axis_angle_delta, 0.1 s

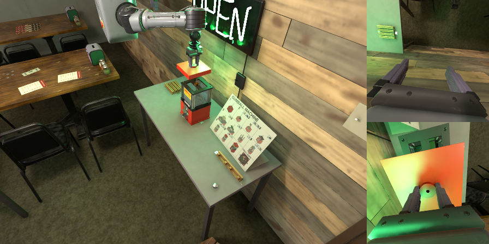R 408 -241 1133, 0 0 -100, -100 -8 0, 40. L 395 506 1294, 0 0 -100, 0 100 0, 94. Base. Camera -184 -1399 1854, 29 66 -70, 91 -41 0

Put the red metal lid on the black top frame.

right position: -0.6 -5.3 -0.3; rotation: -0.22 0.01 0.98 0.6; gripper: 3.0
left position: 0.0 0.0 -0.1; rotation: 0.83 0.54 -0.14 0.1
base: 0.0 0.0 0.0
